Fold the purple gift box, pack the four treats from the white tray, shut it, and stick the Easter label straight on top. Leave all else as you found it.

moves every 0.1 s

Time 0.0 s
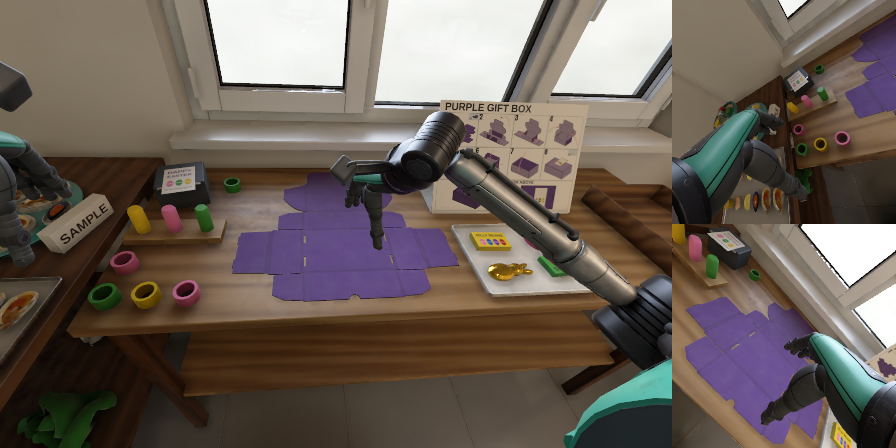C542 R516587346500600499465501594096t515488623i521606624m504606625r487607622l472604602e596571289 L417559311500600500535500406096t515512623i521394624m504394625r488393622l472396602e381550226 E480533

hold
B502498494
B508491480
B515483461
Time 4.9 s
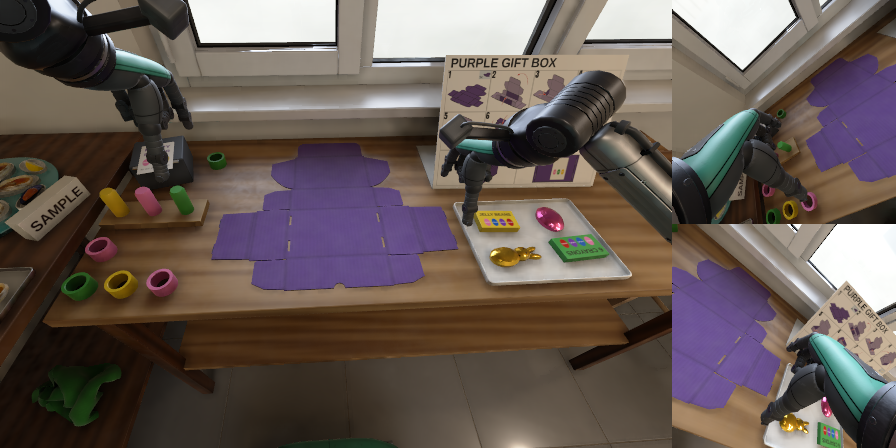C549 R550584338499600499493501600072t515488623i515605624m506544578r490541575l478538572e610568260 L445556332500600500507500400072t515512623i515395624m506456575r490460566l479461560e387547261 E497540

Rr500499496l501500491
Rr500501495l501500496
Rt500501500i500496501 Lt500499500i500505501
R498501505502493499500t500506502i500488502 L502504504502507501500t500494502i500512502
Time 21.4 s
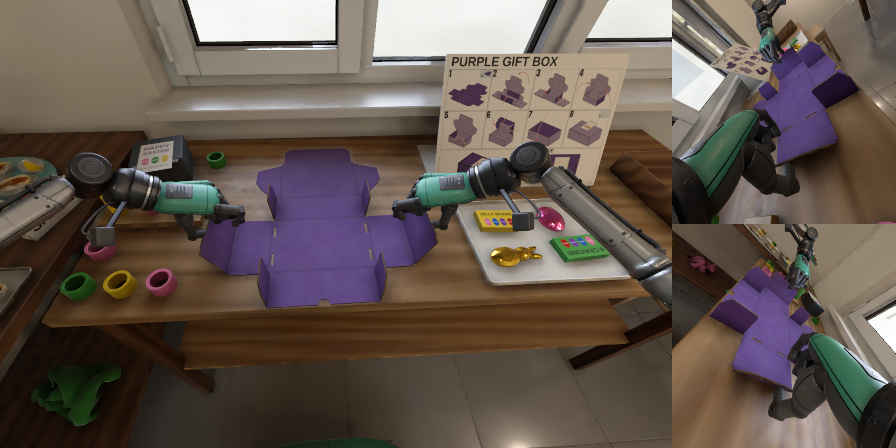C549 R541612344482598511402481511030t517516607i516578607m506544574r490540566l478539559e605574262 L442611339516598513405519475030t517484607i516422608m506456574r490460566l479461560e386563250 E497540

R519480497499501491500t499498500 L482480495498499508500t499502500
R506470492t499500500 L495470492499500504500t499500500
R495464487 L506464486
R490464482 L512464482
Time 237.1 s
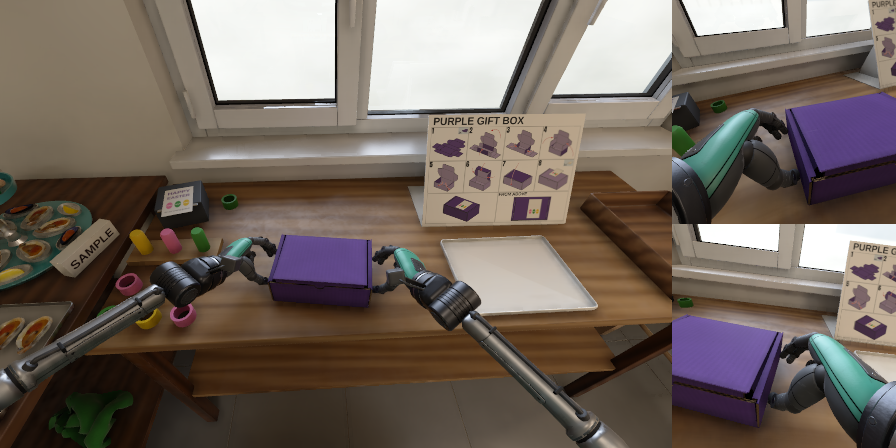C544 R524636346449582527518479596057t515511625i524584625m506583625r490541565l479540559e591598238 L460636352554582519504521402058t514489624i524416625m506417625r490459565l479461558e394580247 E497540

R507465494500499496500t500498500m500501500r500500501l500500501e519488503 Lt501502500m500499500r500501501l500500502
R495454490499496491500e517487512
R483455486499494487500e508492518
R469465483500493484500e492501521 L500500500
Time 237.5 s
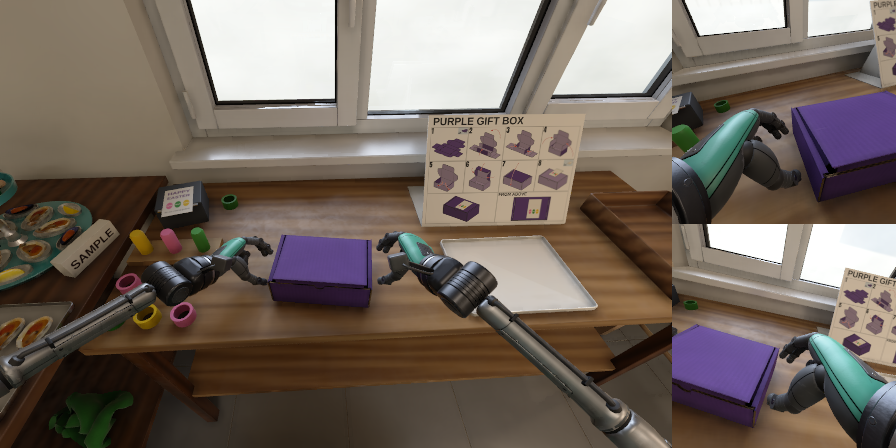C544 R523621342457587525511478597059t515510625i524584625m506584625r490541566l478539560e596594241 L457636352554582519503521402059t515491624i524416625m506416625r490460566l479461560e392579248 E497540

R459478480500494483500e479508522
R453494478500494483500
R454508479499493484500
R465520485499493485500
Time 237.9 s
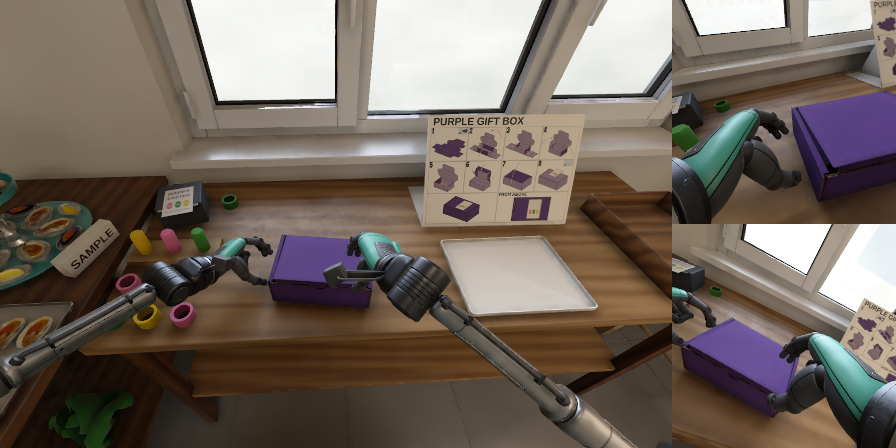C544 R507617333476595522497476597059t515510625i524584625m506584625r490541566l478539560e586598249 L457636352555582519503521402060t515491624i524416625m506416625r490460566l479461560e392579248 E497540

R477523492499495487500
R489522496500497492500
R496517498
R500514500
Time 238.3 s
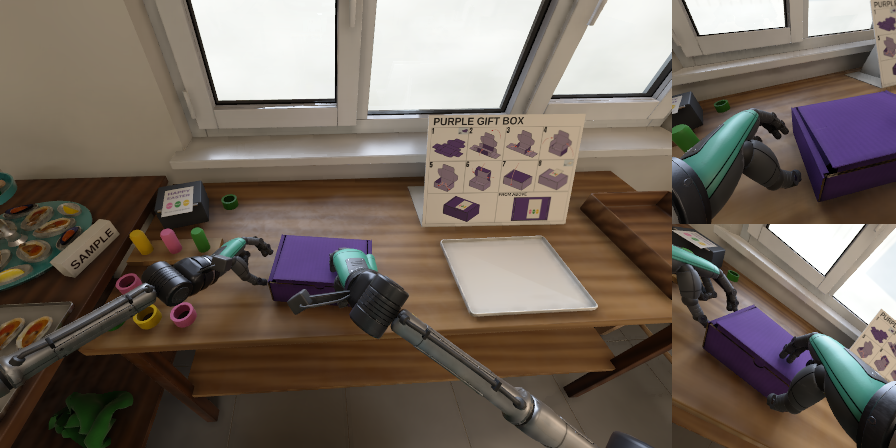C544 R501625331487597521489477597059t515510625i524584625m506584625r490541566l478539560e581600250 L457636352555582519503520402060t515491624i524416625m506416625r490460566l479461560e392579248 E497540

R501513500
R500512500
R500510500
R500510500
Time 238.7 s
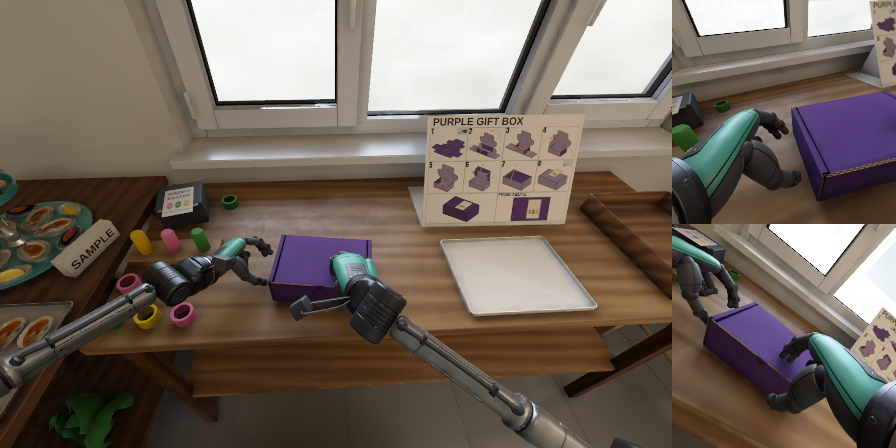C544 R501628332487596523489476596059t515510625i524584625m506584624r490541566l478539560e581601250 L457636352554582519503521402060t515491624i524416625m506416625r490460566l479461560e392579248 E497540

hold
Rm500500502
Rm500500503
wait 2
Rm500501503
Rm500501503
L499501502
Rm500501503
